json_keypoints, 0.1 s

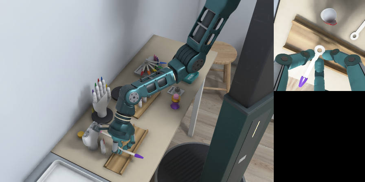R 93 460 58, 0 0 -100, 42 -91 0, 12, tips 0 -19 153, 13 8 152, -8 4 152. Base. Camera -475 801 997, 59 -42 -69, -59 -81 0
{"arm": {"points": [93.3, 460.3, 178.5, 86.7, 474.8, 58.5, 100.2, 446.0, 58.5], "thumb": [0.0, -18.7, 153.4], "index": [13.3, 7.7, 152.1], "middle": [-7.5, 4.3, 152.4]}, "base": [0.0, 0.0, 0.000]}

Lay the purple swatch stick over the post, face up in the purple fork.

{"arm": {"points": [115.9, 435.2, 198.7, 111.4, 444.1, 78.7, 120.6, 426.4, 78.7], "thumb": [0.0, -15.2, 152.1], "index": [12.1, 7.1, 151.6], "middle": [-5.6, 3.0, 151.2]}}
